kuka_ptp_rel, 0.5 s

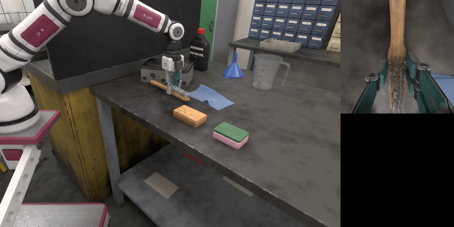R joints 88 47 22 72 -17 64 76, 481 -615 891, 1 -1 -100, 63 -78 1, 29. Torso joints 317. Camera -402 -585 1281, 86 -2 -50, -2 -100 1

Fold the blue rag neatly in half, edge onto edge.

PTP_REL {A1 4.39, A2 -3.99, A3 4.02, A4 3.67, A5 -1.29, A6 1.69, A7 -17.55}
GRIP(19.7)
